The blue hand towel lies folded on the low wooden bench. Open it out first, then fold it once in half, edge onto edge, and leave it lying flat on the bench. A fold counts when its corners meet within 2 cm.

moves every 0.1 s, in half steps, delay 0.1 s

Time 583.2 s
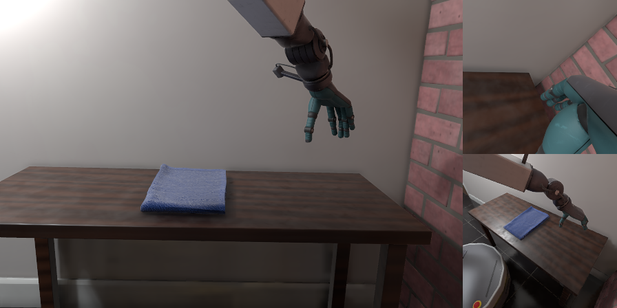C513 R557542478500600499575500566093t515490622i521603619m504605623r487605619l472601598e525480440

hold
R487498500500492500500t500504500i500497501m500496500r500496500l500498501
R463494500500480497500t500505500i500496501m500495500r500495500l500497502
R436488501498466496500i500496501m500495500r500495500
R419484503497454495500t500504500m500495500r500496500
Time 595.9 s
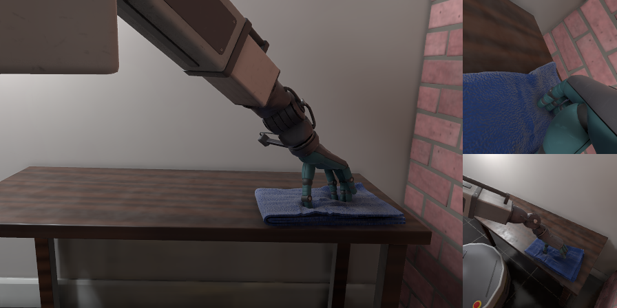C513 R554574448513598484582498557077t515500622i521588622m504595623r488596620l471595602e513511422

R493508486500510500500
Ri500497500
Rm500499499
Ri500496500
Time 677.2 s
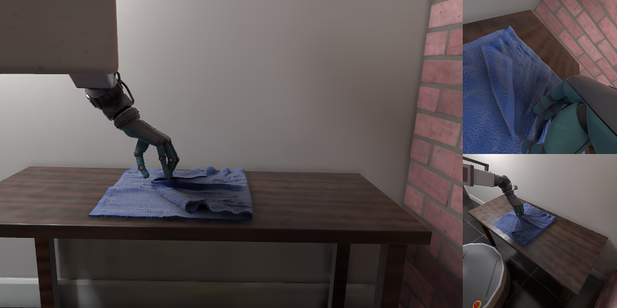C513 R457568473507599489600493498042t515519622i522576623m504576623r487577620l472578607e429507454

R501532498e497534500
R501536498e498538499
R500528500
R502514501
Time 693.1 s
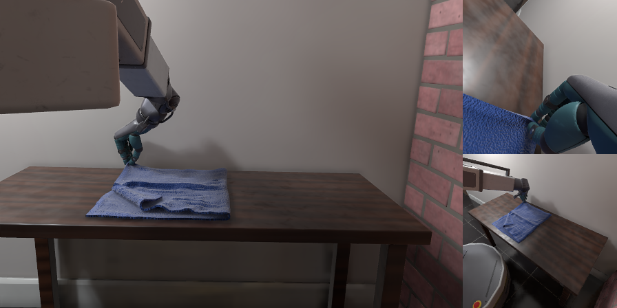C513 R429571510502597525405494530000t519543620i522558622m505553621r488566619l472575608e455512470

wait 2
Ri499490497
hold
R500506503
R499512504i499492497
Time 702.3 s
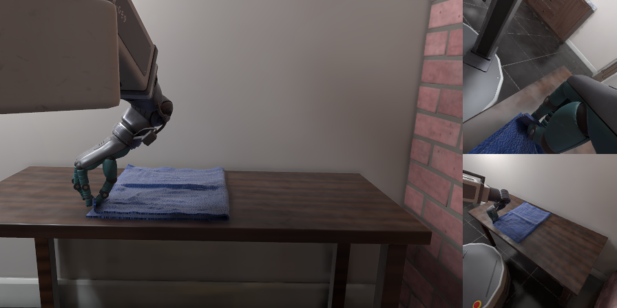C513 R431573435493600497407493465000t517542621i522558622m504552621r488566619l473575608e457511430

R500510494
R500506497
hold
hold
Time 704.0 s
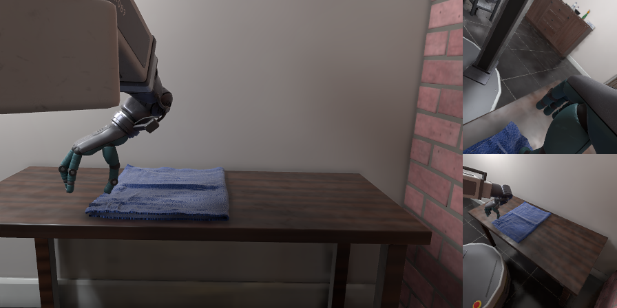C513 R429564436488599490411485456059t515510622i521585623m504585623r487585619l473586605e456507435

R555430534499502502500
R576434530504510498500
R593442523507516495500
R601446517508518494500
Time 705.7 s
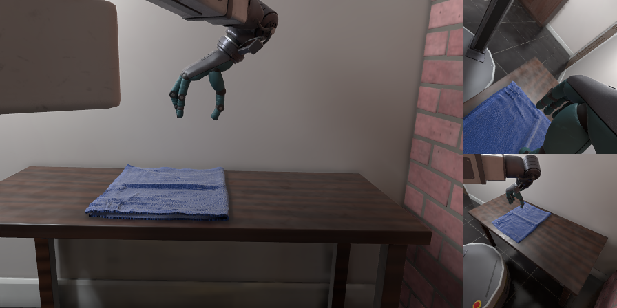C513 R483528451494600506402495483060t515510622i521585623m504585623r487585619l473586605e500474436

R514512480505506507500
R526524459510514513500
R539534438513522519500
R545540428516526521500
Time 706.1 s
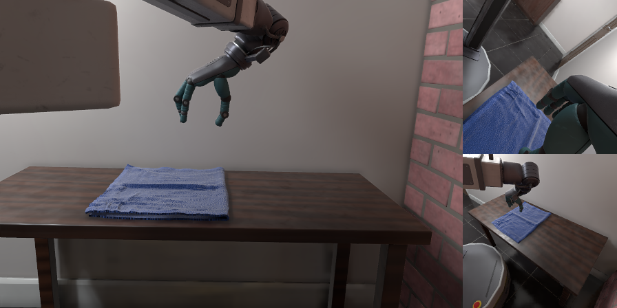C513 R486531446488599511401489490060t515510622i521585623m504585623r487585619l473586605e504477430

R549546423518528523500
R550548422518530523500
R550548419518530523500
R550546419516530521500
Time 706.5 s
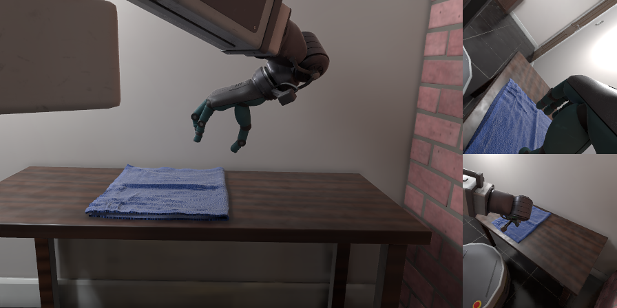C513 R495540431476593528404472508060t515510622i521585623m504585623r487585619l473586605e516489407

R547546422516530519500
R542544428516528516500
R535536440512522513500
R527528455508518509500
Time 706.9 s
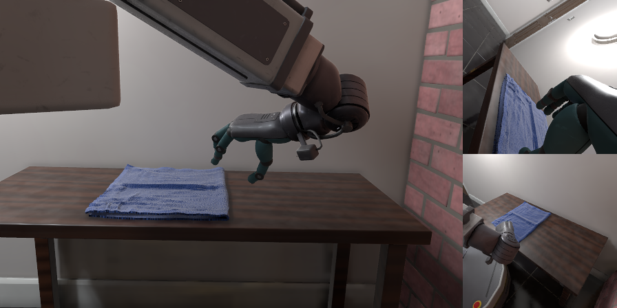C513 R504549416471584545412458523060t515510622i521585623m504585623r487585619l473586605e524503384

R516516474503510505500
hold
hold
hold
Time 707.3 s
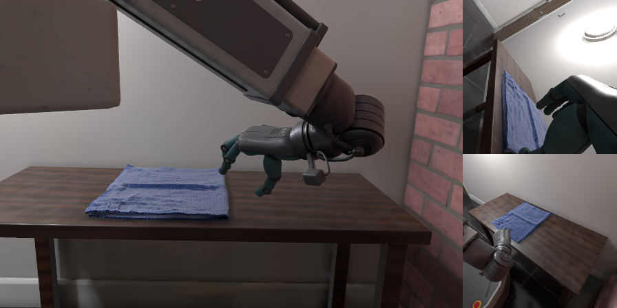C513 R507551411471582550416454527060t515510622i521585623m504585623r487585619l473586605e527509375

hold
hold
hold
hold
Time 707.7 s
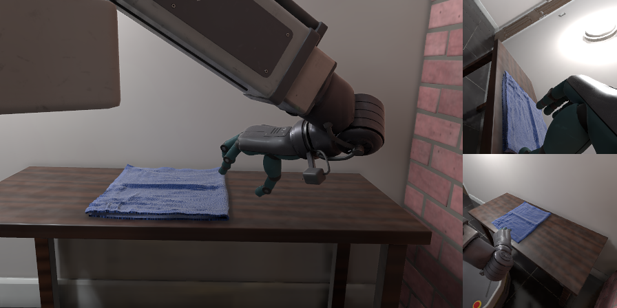C513 R506551411471582549415454527060t515510622i521585623m504585623r487585619l473586605e527509375

hold
hold
hold
hold
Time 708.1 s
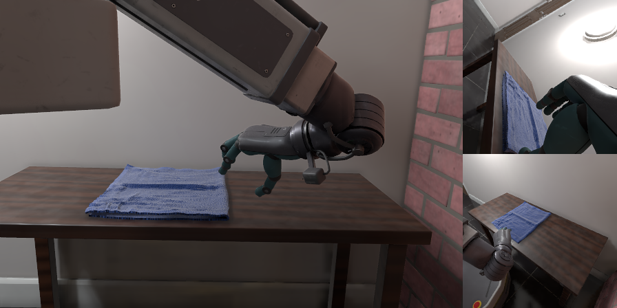C513 R506551411471582549415454527060t515510622i521585623m504585623r487585619l473586605e527509375

done
